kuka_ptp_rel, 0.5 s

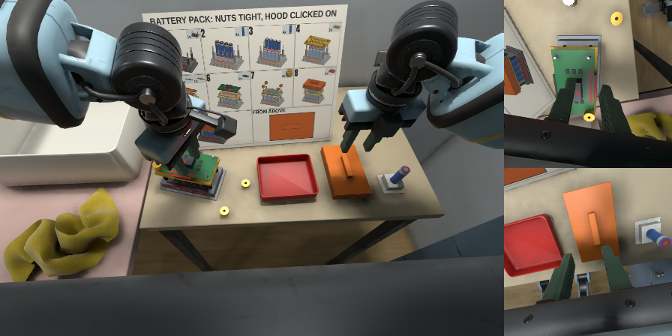R joints 89 45 -56 115 -103 110 61, 461 -226 926, 1 0 -100, 1 -100 0, 36. L joints 129 30 -104 116 -89 80 -35, 439 105 925, 8 3 -100, -87 49 -5, 31. Torso joints 404. Base. Head -3 58. Camera 184 -3 1295, 53 -3 -84, -5 -100 0

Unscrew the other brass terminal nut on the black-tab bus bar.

R: PTP_REL {A1 -0.16, A2 0.00, A3 -0.11, A4 -0.07, A5 -0.12, A6 -0.14, A7 -0.07}
L: PTP_REL {A1 -1.67, A2 4.08, A3 0.14, A4 -5.86, A5 1.71, A6 -0.17, A7 -61.91}
SET_torso({t1 1.0})
